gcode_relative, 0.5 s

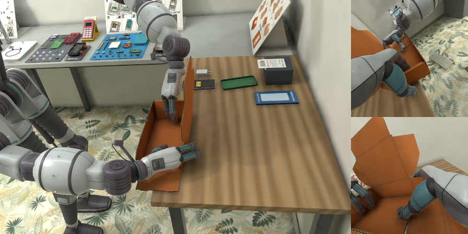R 628 -220 772, 30 81 -50, 95 -18 27, 88, tips 34 3 150, 30 111 154, 6 111 154. L 590 -10 781, 0 -1 -100, 9 100 -1, 51, tips 22 -19 153, 29 -82 154, 6 -101 154. Base. Camera 748 -985 1531, -12 77 -62, 99 6 -11

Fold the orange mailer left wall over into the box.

T1 G91 G1 X0.0 Y0.0 Z0.0 A0.0 B0.0 C0.0 S94.8
T1 M100 (index) -1.0 1.2 1.0
T2 G91 G1 X0.4 Y-0.2 Z-0.3 A0.0 B-0.1 C-0.4 S28.9
T2 M100 (thumb) 0.2 -10.8 -1.8
T2 M100 (index) 0.0 8.7 -1.3
T2 M100 (middle) 0.1 7.6 -1.0
